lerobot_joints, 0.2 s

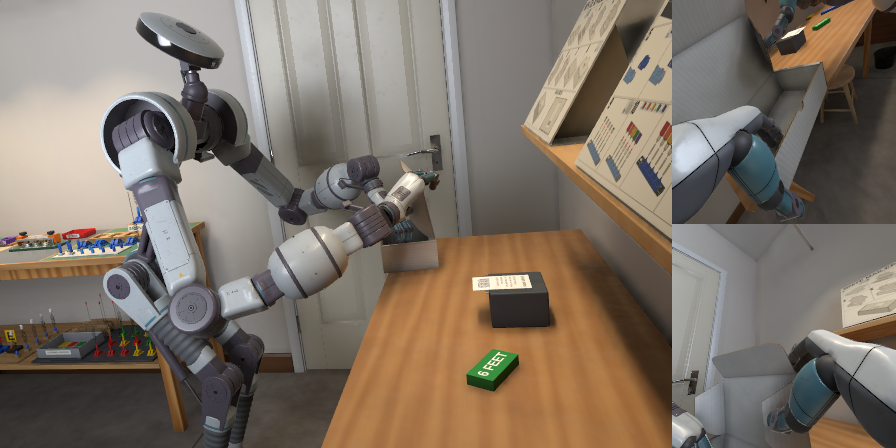R joints 46 27 -20 104 106 -32 -31, 734 -18 200, 20 91 -37, 63 17 76, 67, tips 22 13 153, 30 101 154, 6 101 154. L joints 43 39 -24 121 46 -80 8, 607 158 27, -8 -3 -100, -82 57 5, 99, tips 21 2 153, 30 -118 155, 6 -119 154. Torso joints 448. Base. Camera 872 -1488 495, -24 94 -23, 97 22 -13
{"right_j1.pos": 45.7, "right_j2.pos": 26.5, "right_j3.pos": -20.4, "right_j4.pos": 103.8, "right_j5.pos": 105.5, "right_j6.pos": -31.9, "right_j7.pos": -31.0, "right_grip.pos": 57, "right_thumb_x.pos": 21.7, "right_thumb_y.pos": 12.9, "right_thumb_z.pos": 153.1, "right_index_x.pos": 29.9, "right_index_y.pos": 100.7, "right_index_z.pos": 154.4, "right_middle_x.pos": 5.8, "right_middle_y.pos": 100.7, "right_middle_z.pos": 154.2, "left_j1.pos": 43.4, "left_j2.pos": 38.8, "left_j3.pos": -24.3, "left_j4.pos": 121.3, "left_j5.pos": 46.4, "left_j6.pos": -79.5, "left_j7.pos": 7.7, "left_grip.pos": 84, "left_thumb_x.pos": 20.9, "left_thumb_y.pos": 1.5, "left_thumb_z.pos": 152.9, "left_index_x.pos": 30.1, "left_index_y.pos": -117.6, "left_index_z.pos": 154.5, "left_middle_x.pos": 5.9, "left_middle_y.pos": -119.1, "left_middle_z.pos": 154.3, "t1.pos": 448.5, "forward.pos": 0.0, "left.pos": 0.0, "turn_left.pos": 0.0}

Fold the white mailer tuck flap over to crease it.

{"right_j1.pos": 46.4, "right_j2.pos": 31.4, "right_j3.pos": -23.2, "right_j4.pos": 104.5, "right_j5.pos": 103.7, "right_j6.pos": -28.2, "right_j7.pos": -17.6, "right_grip.pos": 57, "right_thumb_x.pos": 21.7, "right_thumb_y.pos": 13.6, "right_thumb_z.pos": 152.5, "right_index_x.pos": 29.9, "right_index_y.pos": 102.8, "right_index_z.pos": 154.4, "right_middle_x.pos": 5.8, "right_middle_y.pos": 102.7, "right_middle_z.pos": 154.2, "left_j1.pos": 44.2, "left_j2.pos": 38.4, "left_j3.pos": -25.4, "left_j4.pos": 119.5, "left_j5.pos": 47.5, "left_j6.pos": -81.8, "left_j7.pos": 7.9, "left_grip.pos": 81, "left_thumb_x.pos": 21.0, "left_thumb_y.pos": 1.2, "left_thumb_z.pos": 152.9, "left_index_x.pos": 30.1, "left_index_y.pos": -117.5, "left_index_z.pos": 154.5, "left_middle_x.pos": 6.0, "left_middle_y.pos": -112.8, "left_middle_z.pos": 156.4, "t1.pos": 448.3, "forward.pos": 0.0, "left.pos": 0.0, "turn_left.pos": 0.0}
